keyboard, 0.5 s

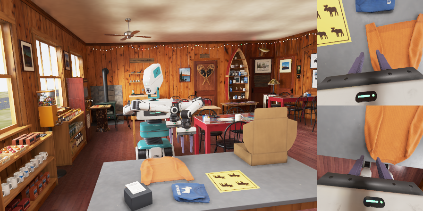R 111 518 1642, 0 100 -6, -99 0 -12, 48. L 181 517 1409, 1 100 -6, -99 0 -13, 47. Base. Camera 672, 0 13 99, 100 4 0

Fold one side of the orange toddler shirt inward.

B 63 0 -0.1
